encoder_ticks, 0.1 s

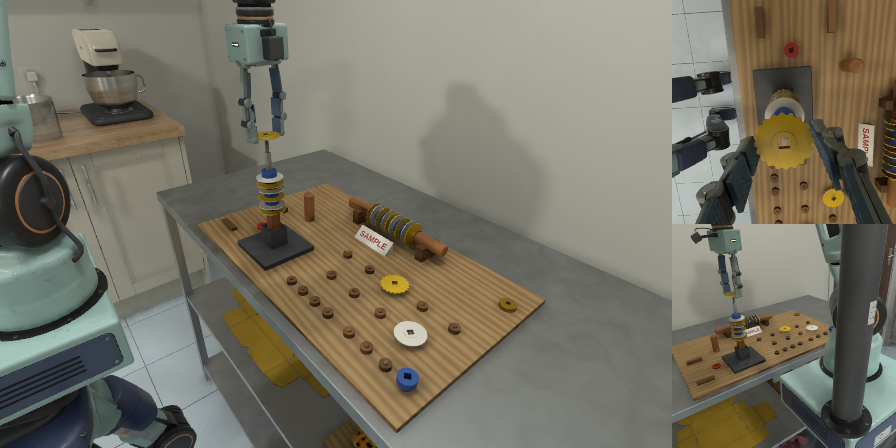R joints -51 11 -39 101 8 71 88, 444 121 294, 0 0 -100, 98 20 0, 55. Torso joints 394. Base. Camera 92 -548 510, 54 68 -50, 79 -62 1
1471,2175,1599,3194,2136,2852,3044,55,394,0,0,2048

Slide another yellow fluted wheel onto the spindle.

1474,2181,1602,3212,2140,2829,3039,47,394,0,0,2048
